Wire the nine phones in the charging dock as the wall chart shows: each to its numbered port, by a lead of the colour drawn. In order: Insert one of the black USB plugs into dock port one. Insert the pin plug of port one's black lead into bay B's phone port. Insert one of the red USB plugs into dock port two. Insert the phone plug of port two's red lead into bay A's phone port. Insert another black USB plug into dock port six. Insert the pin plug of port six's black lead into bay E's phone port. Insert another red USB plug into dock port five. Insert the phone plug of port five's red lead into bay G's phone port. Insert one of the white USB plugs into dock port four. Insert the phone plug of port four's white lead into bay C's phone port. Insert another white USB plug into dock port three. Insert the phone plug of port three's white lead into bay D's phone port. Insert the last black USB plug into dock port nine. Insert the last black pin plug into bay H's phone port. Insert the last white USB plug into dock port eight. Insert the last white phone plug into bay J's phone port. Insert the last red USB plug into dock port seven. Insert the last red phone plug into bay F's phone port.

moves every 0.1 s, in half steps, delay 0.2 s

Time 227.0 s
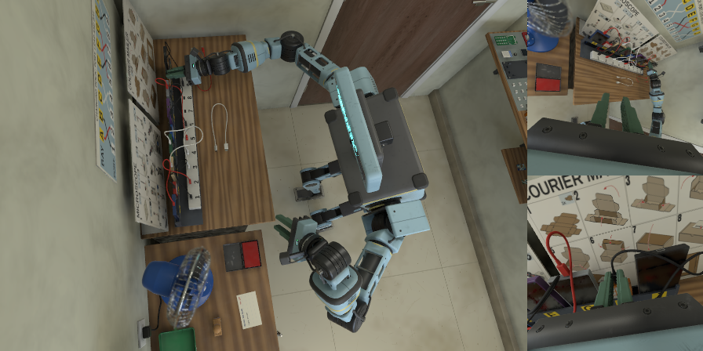C573 R441825445404525488487500599008e565814480 L540755288451569553506442581022e596780226

R500512500
R500508500
R500506500
hold
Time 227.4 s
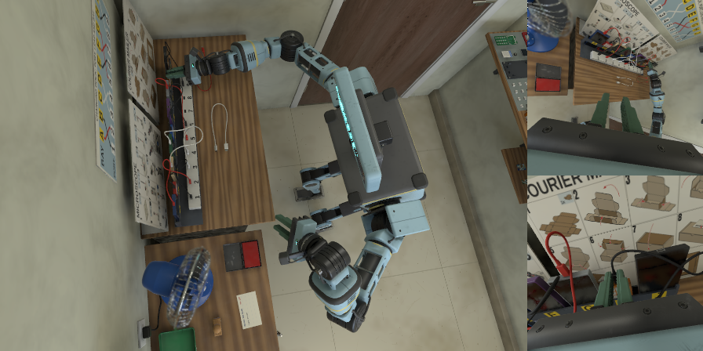C573 R440825445405527488487500599008e565813480 L540756288451569553506442581022e596780226

hold
R500506500501500498520
hold
hold
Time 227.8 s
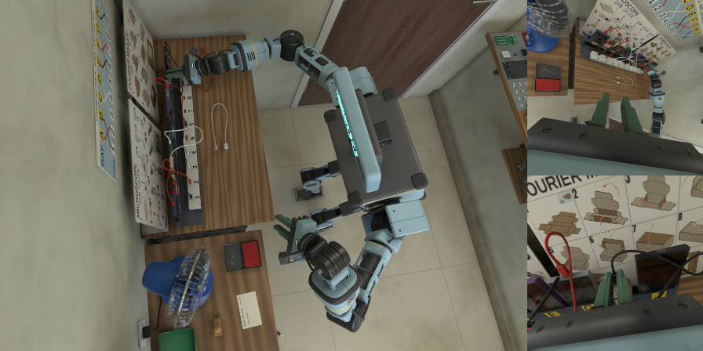C573 R440825445405528488487500599009e565813480 L540755288451569553506442581022e596780226

hold
hold
hold
R512496502
R537490506
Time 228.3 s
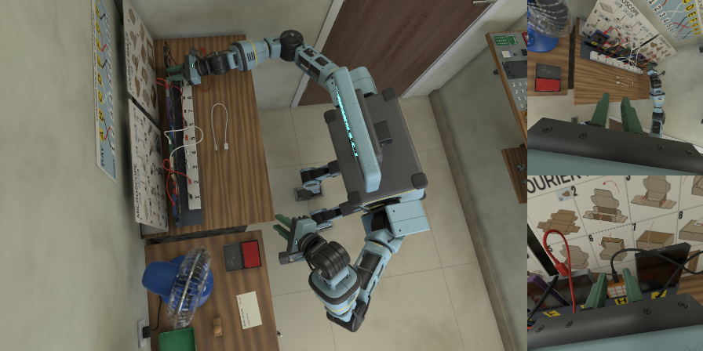C573 R440826445405529488487500599028e564813480 L540755289451569553506442582022e596780226

R564480511
R583472514
R596470514498500499500
R605470510495502497500
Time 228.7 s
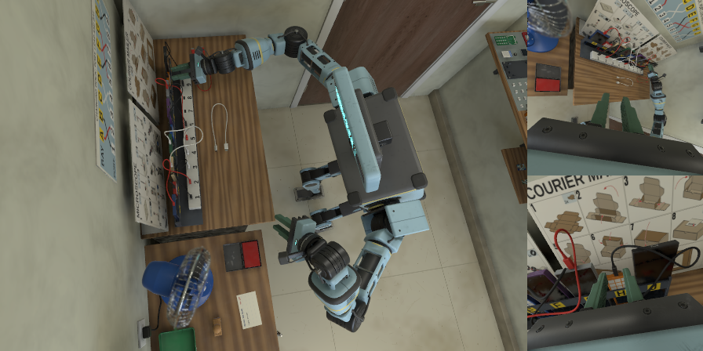C573 R450823446405529488488500599028e574808488 L540755289451569553506442581022e596780226

R598478497483508489500
R586492477465518480500
R564506459453528473500
R541518447446532470500
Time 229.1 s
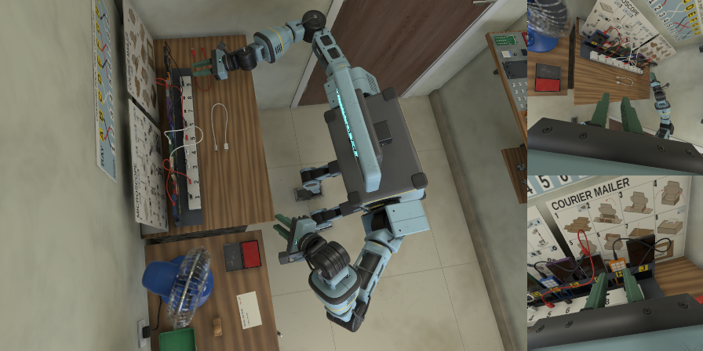C573 R471818447406532490492510599028e588796496 L540755289451569553506442581022e596780226

R527522440443534466500
R523524438443534466500e450540474
R524526436447534463500e448536471
R526526432450532458500
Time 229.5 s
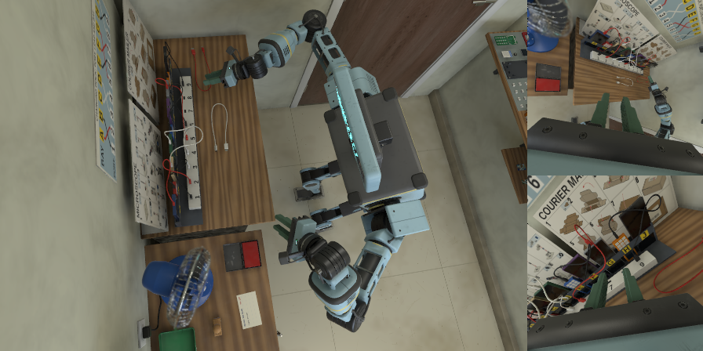C573 R480821435413549495521546586028e580802492 L540755289451569553506442582022e596780226

R528528429451530455500
R529528427453528451500
R532528426457528448500
R536528422461526446500
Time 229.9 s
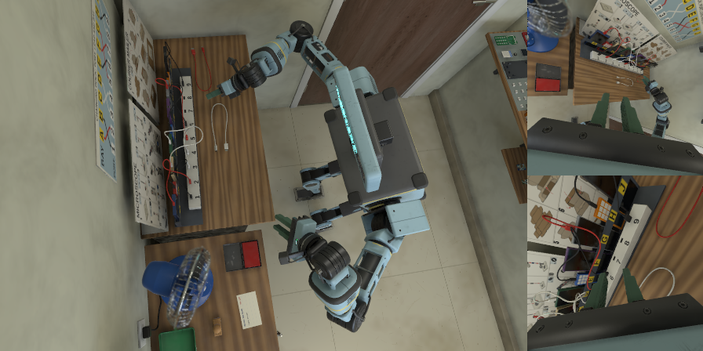C573 R486827420430571490555562555028e568810483 L540756288451569553506442582022e596780226

R538528418465524441500
R538528414471520438500
R542528411478518434500
R542530411483514433500
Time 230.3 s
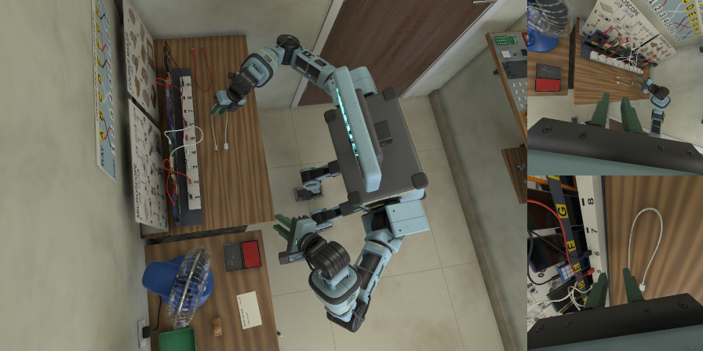C573 R493833403461589477586544526028e555817470 L540755289451569553506442582022e596780226

R537542425488510444500
R526560446493506462500
R514568469495502479500
R506558485e508522497
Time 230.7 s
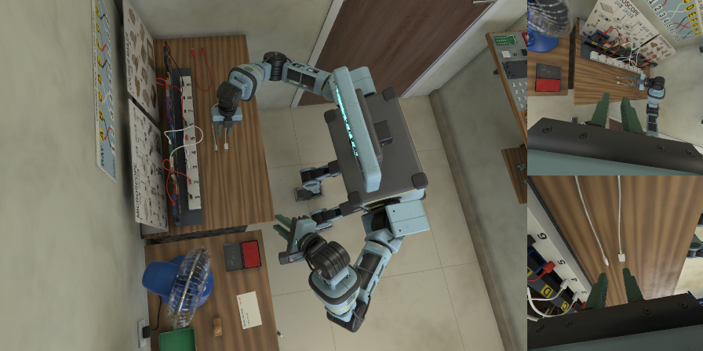C573 R501841386499595468599505514028e547823456 L540756288451569553506442582022e596780226

R503540495e508512506
R500518500
hold
hold
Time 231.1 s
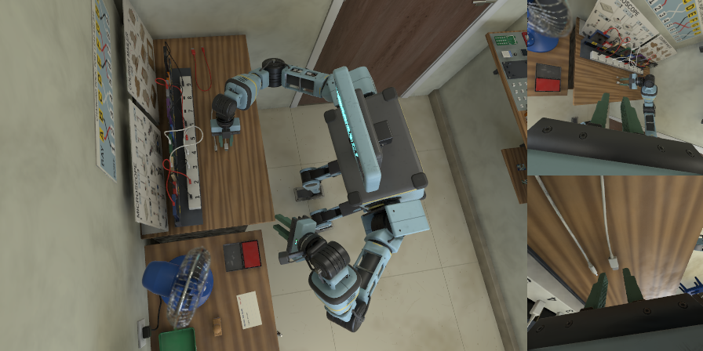C573 R502852383505594466599500513028e549826455 L540756289451569553506442582022e596780226

hold
R500514509508500502500
R500528513514500503500
R499530511
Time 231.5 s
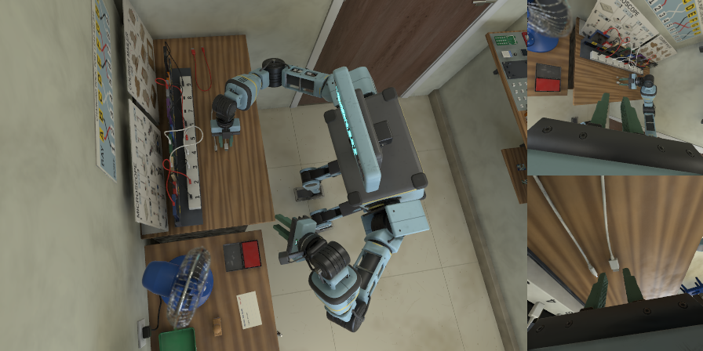C573 R502853383504595468599500513028e549826455 L540755289451569553506442582022e596780226

R500526504504500502500
R501520503
R500512500
R500506500
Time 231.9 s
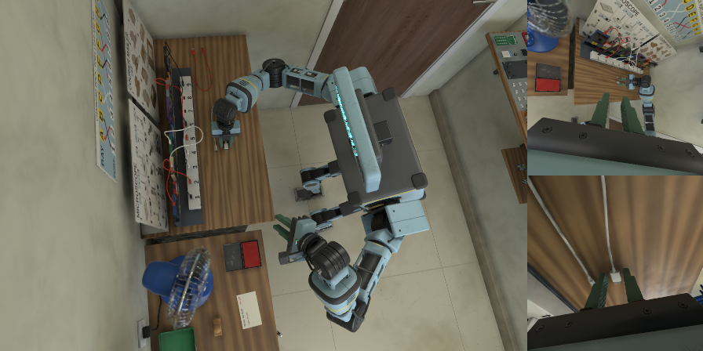C573 R502859385503596472599500513028e549827456 L540755289451569553506442582022e596780226

hold
hold
R500502500501500498472
R500500500
hold
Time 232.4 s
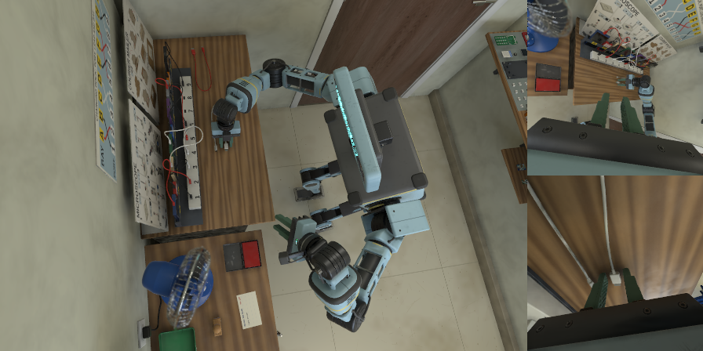C573 R502859385504596473599500513027e549827455 L540755288451569553506442582022e596780226

hold
hold
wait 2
R501476498
R502448496
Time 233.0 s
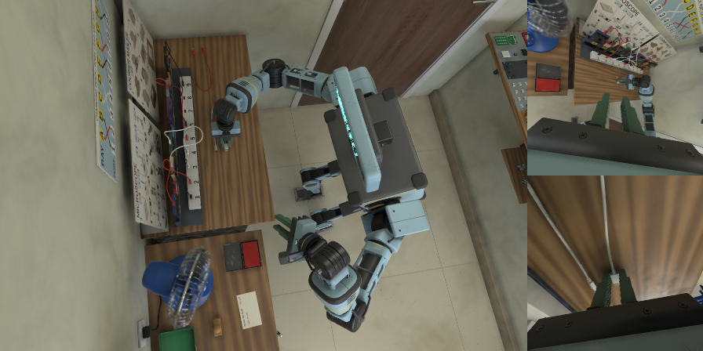C573 R502859385504596473599500513015e549827455 L540755289451569553506442582022e596780226

R502418492
R503400490499500502500e476448494
R501384489499500506500e474422502
R500374487498500512500e476412503
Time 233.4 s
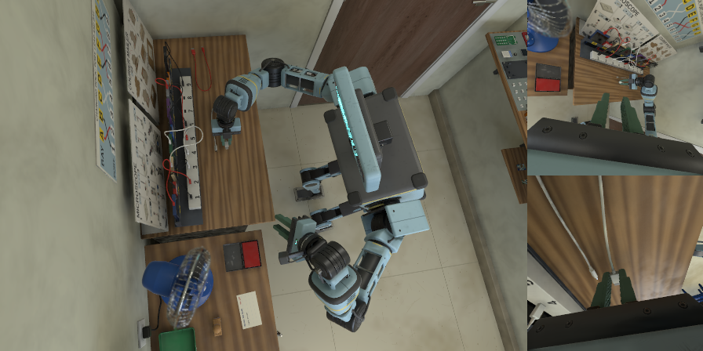C573 R502846384503596473599500513015e545820454 L540755289451569553506442582022e596780226

R500372482495500522500e482424500
R499370479493498530500e490424506
R498370478492498537500e492426503
R496370478492498541500
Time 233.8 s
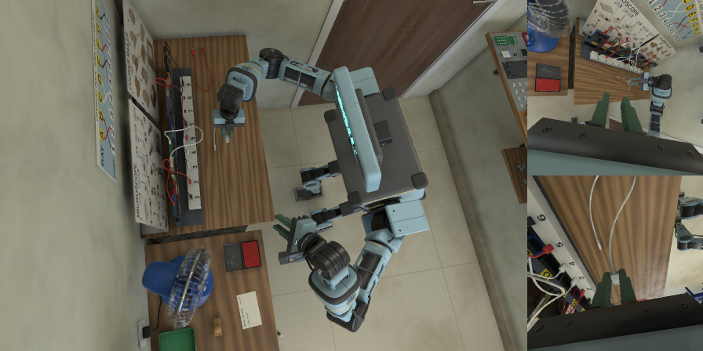C573 R503819380491595471598513513015e541803455 L540756289451569553506442581022e596780226

R498370474491498543500
R498366474490498545500
R498366474490498545500
R499368477490498545500
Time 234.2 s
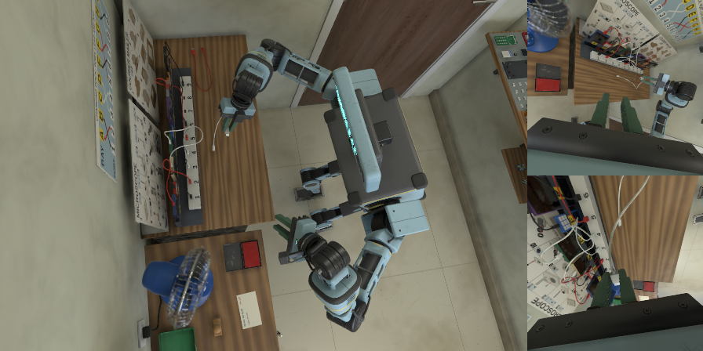C573 R502791375463586465589543513015e540790452 L540755289451569553506442582022e596780226

R500366482489498546500e504440488
R503372495491498547500
R512396529494498546500
R520424565496498543500
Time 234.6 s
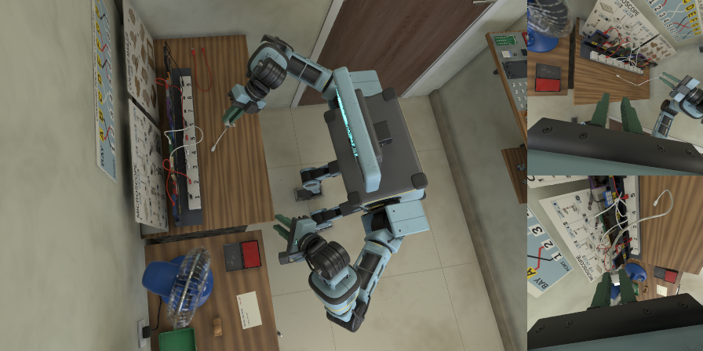C573 R502762371438567460570571510015e540777449 L540755288451569553506442581022e596780226

R525458592497500537500
R526484601500500531500
R526498601502502526500
R526500597503502524500
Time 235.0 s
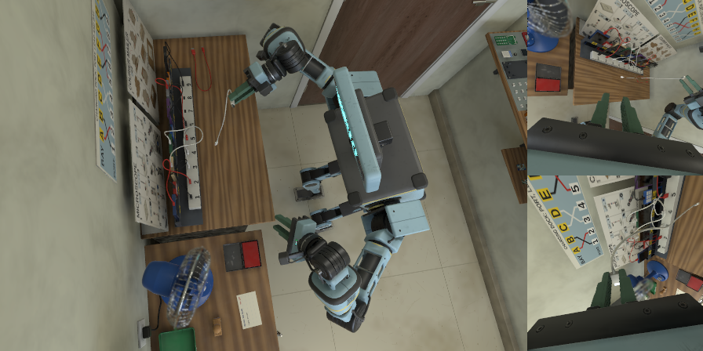C573 R507748386421544458545589509015e549780465 L540755289451569553506442581022e596780226

R525498594501500523500
R524498589502500522500
R520498571502500517500
R514500548501500512500
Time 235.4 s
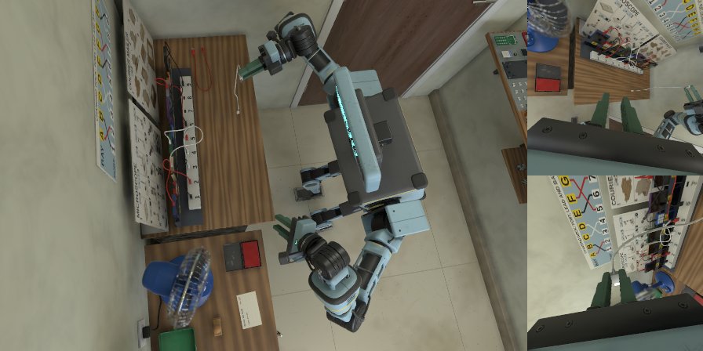C573 R513748406414530459528596510015e567787485 L540755288451569553506442581022e596780226

R506500523
R501500507501500503500
R499500502
hold
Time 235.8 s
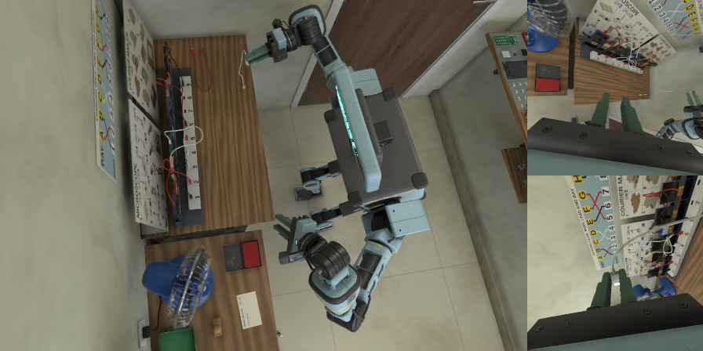C573 R516748415412524460521597511015e577789491 L540755289451569553506442581022e596780226

hold
hold
hold
hold
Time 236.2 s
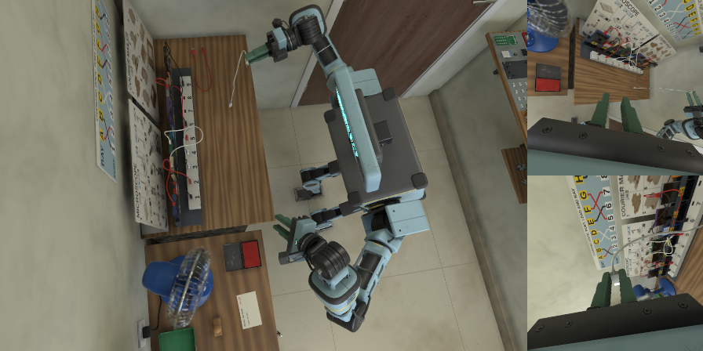C573 R516748415411523460520597512015e578789491 L540755289451569553506442582022e596780226

hold
hold
hold
hold
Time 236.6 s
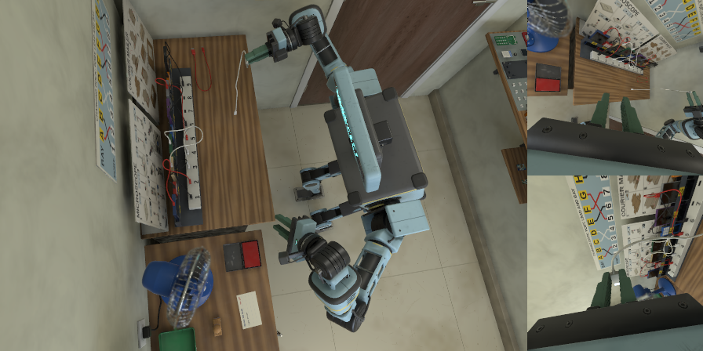C573 R515748415411523460520597512015e578789491 L540755289451569553506442582022e596780226

hold
hold
hold
hold
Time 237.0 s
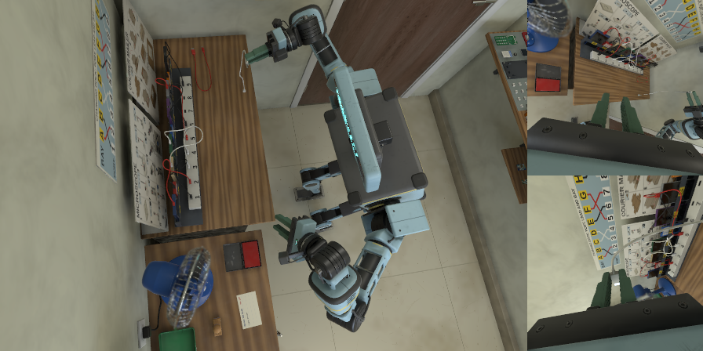C573 R515748415411523460520597512015e578789491 L540755289451569553506442582022e596780226

hold
hold
hold
hold
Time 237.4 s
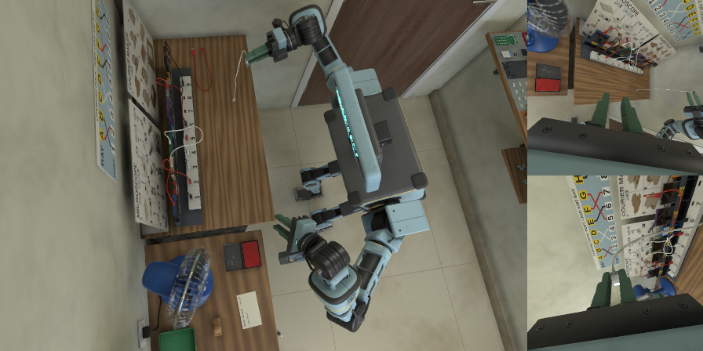C573 R515748415411523460520597512015e578789491 L540755289451569553506442582022e596780226

hold
hold
R495524502505502503500
R489550503511506506500
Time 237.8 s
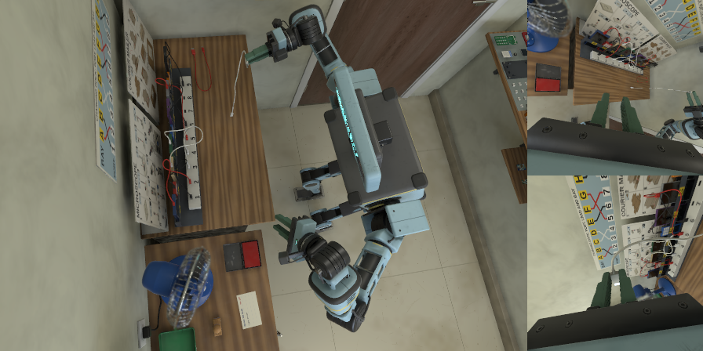C573 R515748415411523460520597512015e578789491 L540755289451569553506442582022e596780226

R487570504516508508500
R483580507520506508500
R477590510527506509500
R469594511530506511500
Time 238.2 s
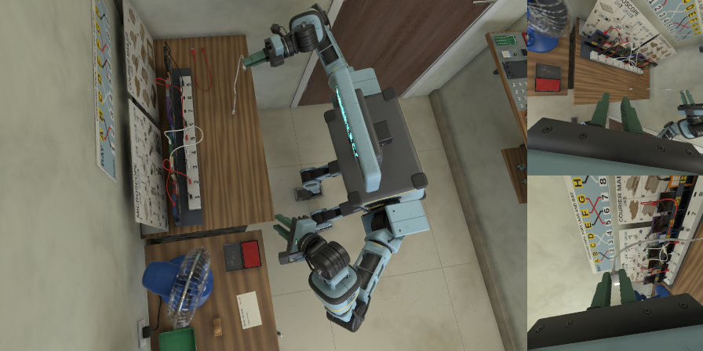C573 R513759416409523466517597520015e588789495 L540755289451569553506442581022e596780226

R458596516538502513500
R447598524547500513500
R435600529554498512500
R427600532561494513500
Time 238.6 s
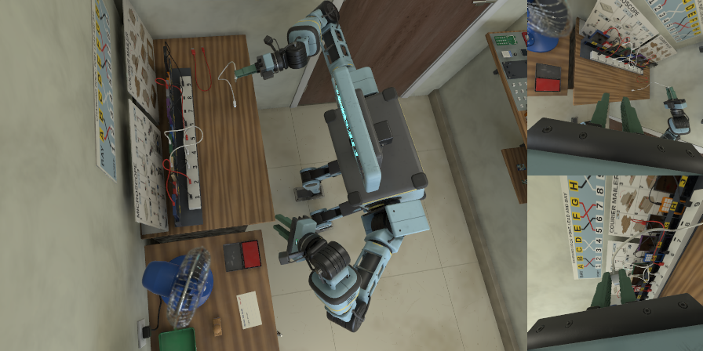C573 R505779419406523474509589544015e594788497 L540755288451569553506442581022e596780226

R424598533565492514500
R426598534566490512500
R429594533568490508500
R430590531569490506500
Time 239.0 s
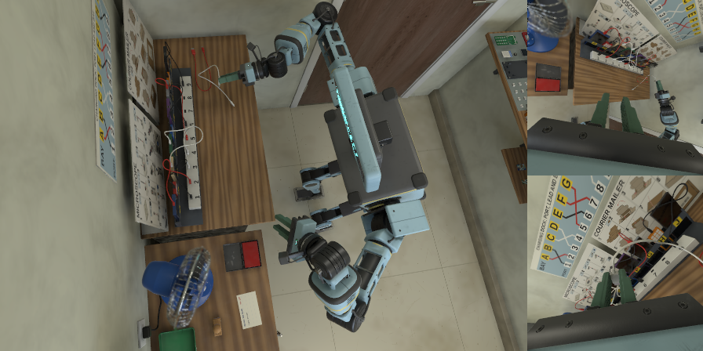C573 R489801427405524481500561580015e590793496 L540755289451569553506442582022e596780226

R430588527566488507500
R429584524558490505500
R426574513541494503500e455544474
R427562502521496502500
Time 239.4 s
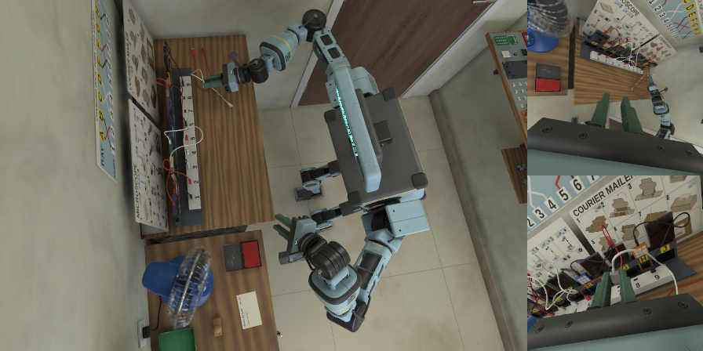C573 R474820433405529486490515598015e582802493 L540755289451569553506442582022e596780226

R433552495508498502500
R447548493
R467542494
R484534496
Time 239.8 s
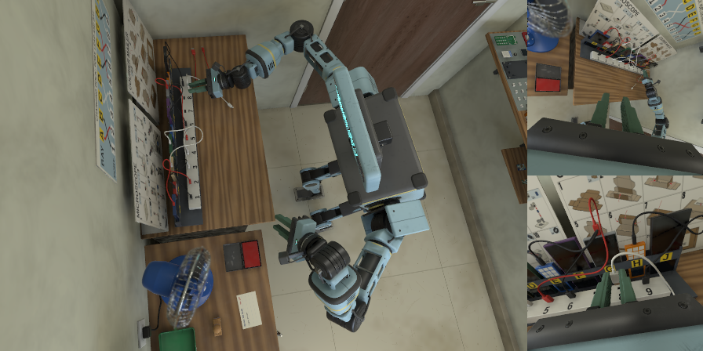C573 R459834434405530488487500599015e572811486 L540755288451569553506442582022e596780226

R494520499
hold
hold
hold
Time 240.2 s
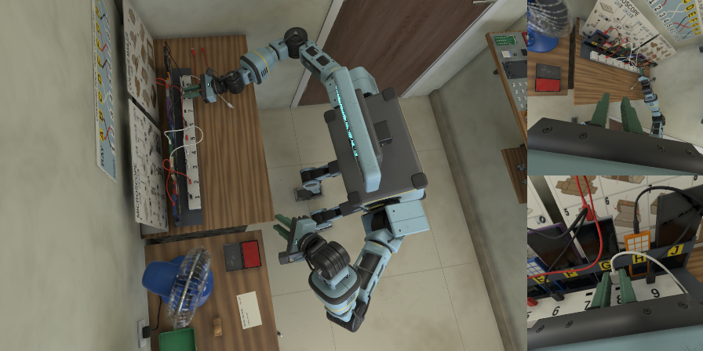C573 R456840433405530488487500599015e571814484 L540755289451569553506442582022e596780226

hold
hold
hold
hold
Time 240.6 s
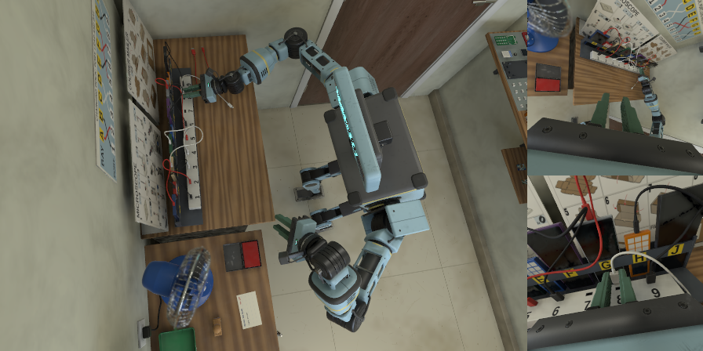C573 R456840433405530488488500599015e571814484 L540755289451569553506442582022e596780226

hold
hold
R500506500
R500514500501500498500
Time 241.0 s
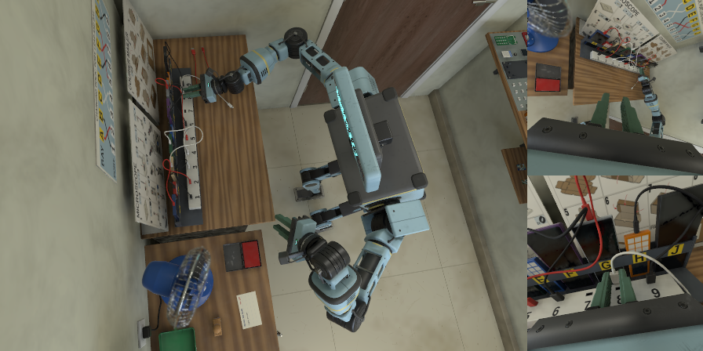C573 R456840433405530488488500599015e571814484 L540755289451569553506442582022e596780226

R500514500
R500510500
R500510500
R500510500
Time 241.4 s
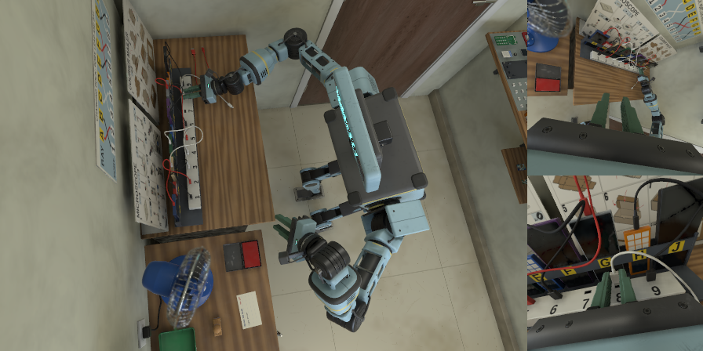C573 R456842433405530488488500599015e570815484 L540756289451569553506442582022e596780226

R500510500
R500512500
hold
R500510500
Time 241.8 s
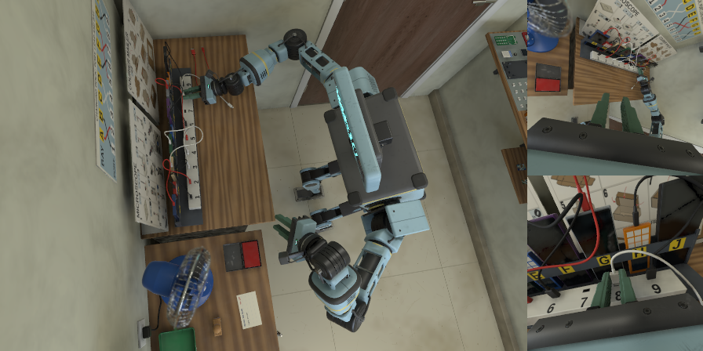C573 R456844433405530488488500599015e570816484 L540755288451569553506442581022e596780226

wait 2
R500514500
R500520500
R500526500
R500528500
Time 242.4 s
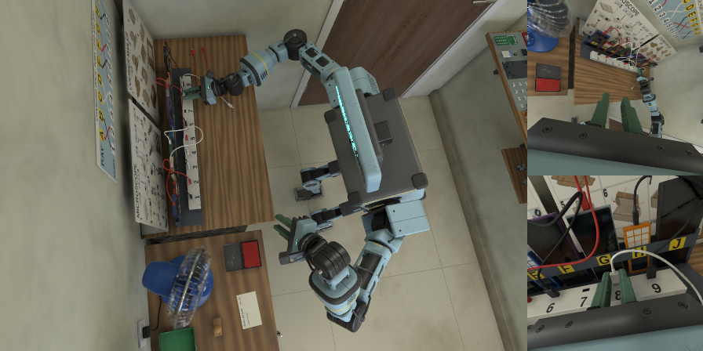C573 R456844433405529488487500599015e571816484 L540755288451569553506442581022e596780226

R500528500
hold
R500514500
R500508500
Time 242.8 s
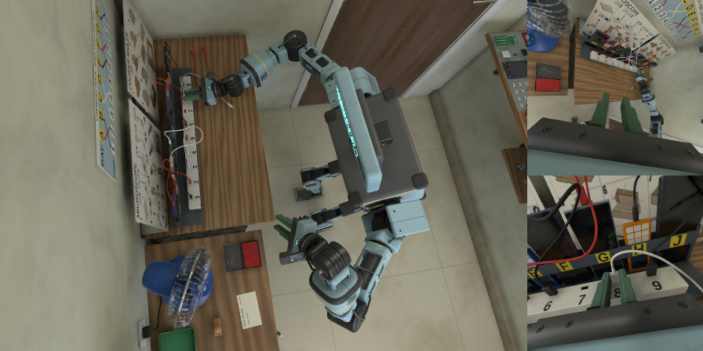C573 R456846433405528488488500599015e571817483 L540755288451569553506442581022e596780226

R500504500
R500502500
hold
hold
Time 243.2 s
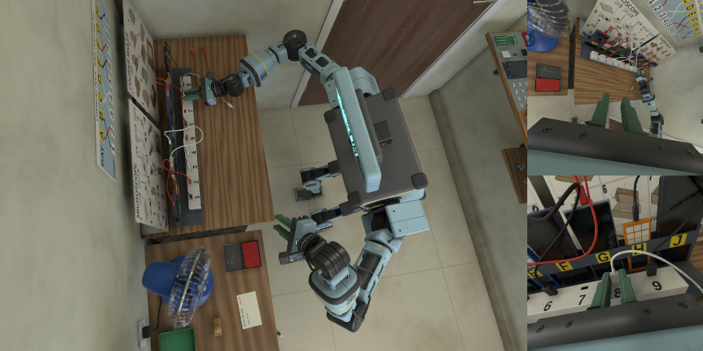C573 R456846433405530488488500599015e570817483 L540756288451569553506442582022e596780226

R500502500500500500512
hold
hold
R500498500
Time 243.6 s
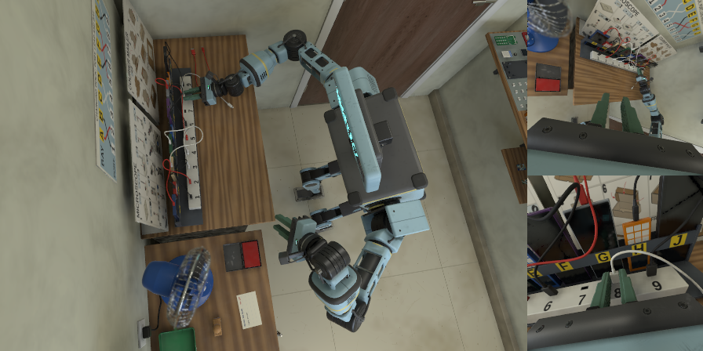C573 R456846433405530488488500599027e570817483 L540755289451569553506442582022e596780226

hold
hold
R512496502
R537488506
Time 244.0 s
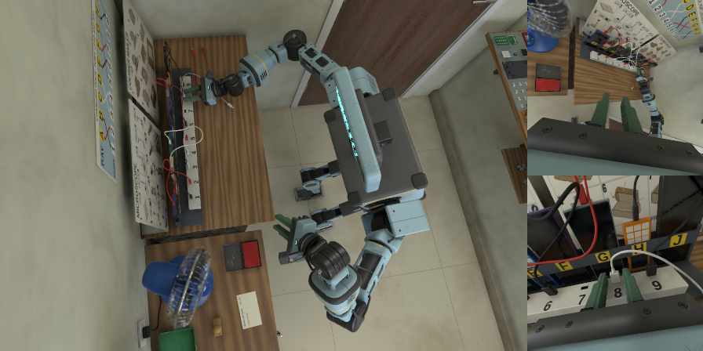C573 R456846433405530488488500599027e570817483 L540755289451569553506442582022e596780226

R564480511
R583472514499502497500
R591470516494512490500
R589468515487528482500
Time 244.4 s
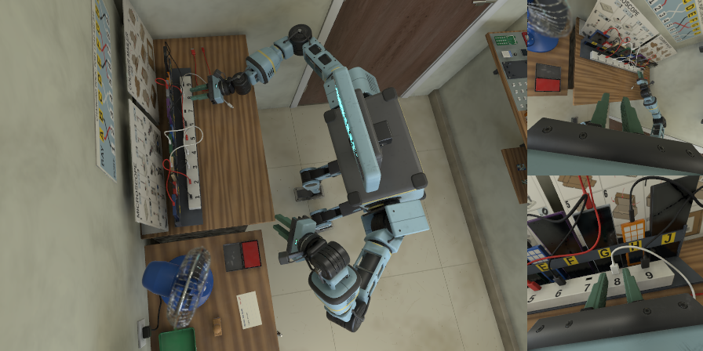C573 R468842435405531489488500599027e578810490 L540755289451569553506442581022e596780226

R572476513481542472500
R545486510476550463500
R529492506475552458500
R526494502474550455500
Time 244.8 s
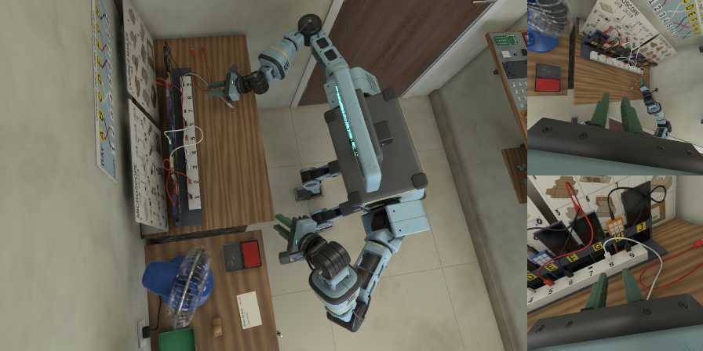C573 R484837438412547509517514598027e581805492 L540755288451569553506442581022e596780226

R528494499472546449500
R530494495470540444500
R531492492470532440500e449500464
R534490491469524439500
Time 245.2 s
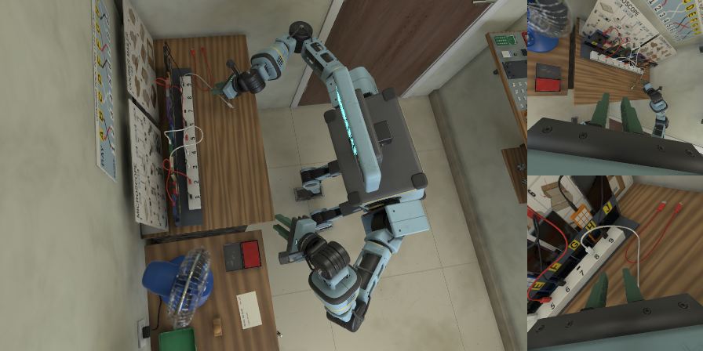C573 R490835438440578520554520582027e570809485 L540755289451569553506442582022e596780226

R535486489467518438500
R534484486463508436500e466490474
R533486484463500436500e471478478
R535490484464494439500e480468487
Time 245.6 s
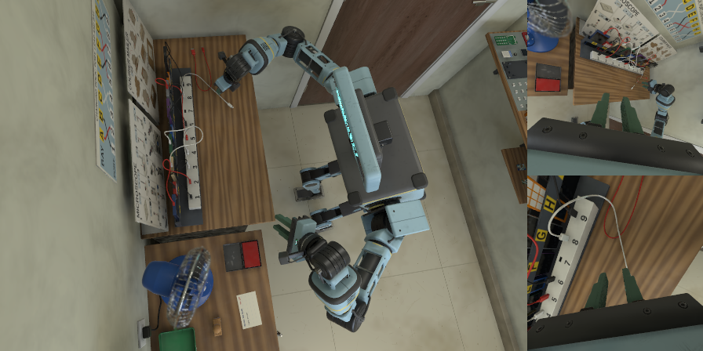C573 R497833435483599503570510570027e562807479 L540755289451569553506442582022e596780226

R532512487468492449500e489474494
R525544491475494465500e498496499
R517568493485496477500e501516498
R509574496e504522500
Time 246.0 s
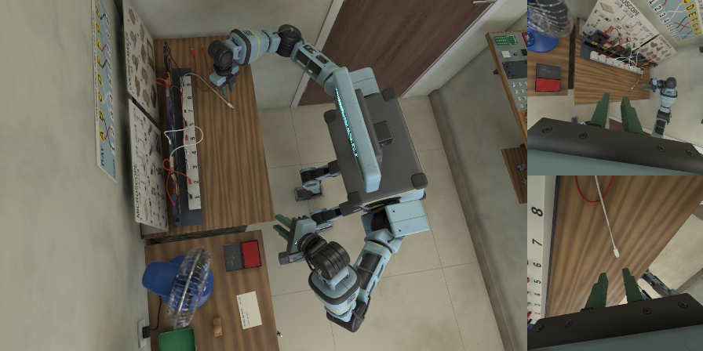C573 R504836432520596479569501573027e559803478 L540755289451569553506442581022e596780226

R505564496e507518504
R504554497
R503538499500500500500
R500518500
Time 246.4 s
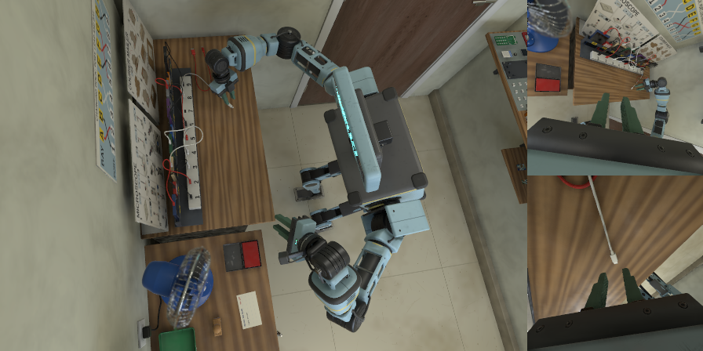C573 R505850431525594477568499573027e560807478 L540756288451569553506442582022e596780226

hold
hold
hold
R495512504503494506500
R491524509508488511500
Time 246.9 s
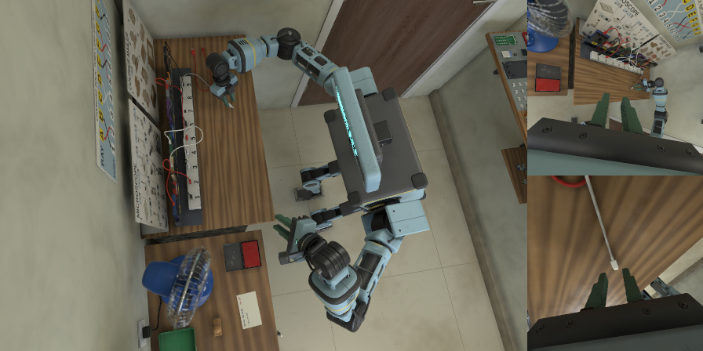C573 R505852431525594477568500573027e560808478 L540755289451569553506442582022e596780226

R494530508507490508500
R498528504
R499522502
R500514500
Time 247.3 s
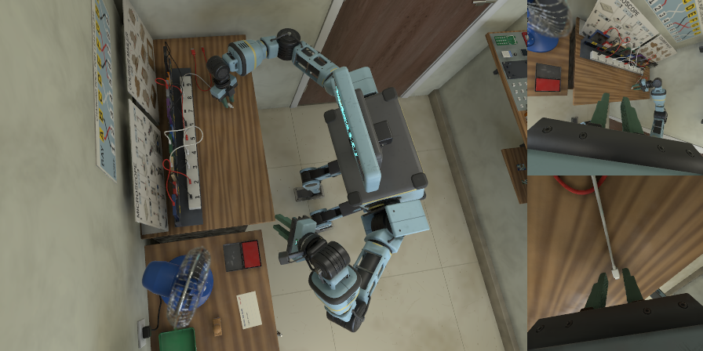C573 R504858433522596482564500577027e560809478 L540755289451569553506442582022e596780226

hold
hold
hold
R500502500500500500473
R500500500
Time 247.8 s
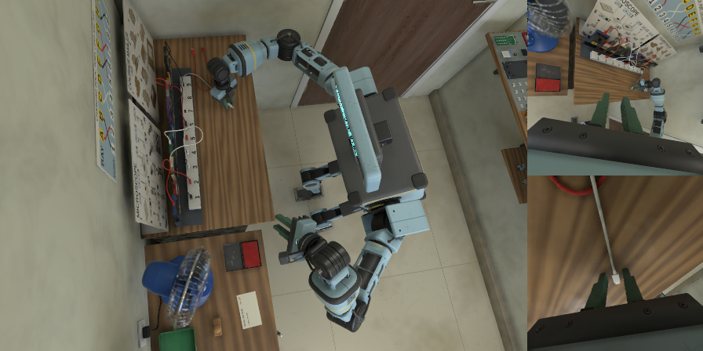C573 R504859433521596482564500577026e561809478 L540755289451569553506442582022e596780226

R500498500
hold
hold
hold
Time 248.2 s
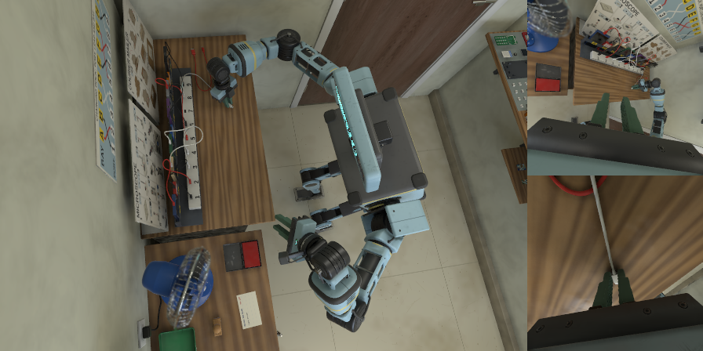C573 R504859433521596482564500577011e561809478 L540755289451569553506442582022e596780226

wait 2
R500476500
R496448503501500503500
R484422510500496513500
R470410518501492525500
